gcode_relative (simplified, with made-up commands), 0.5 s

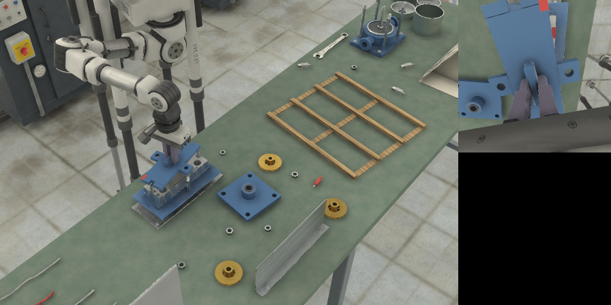R 649 -201 163, -1 -1 -100, -88 -47 1, 12. Base. Camera 1686 -618 1280, -61 36 -71, 52 85 -2

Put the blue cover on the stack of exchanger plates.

G91 G1 X-13.7 Y27.4 Z-6.9 A-0.1 B-0.3 C-9.7 S0.1
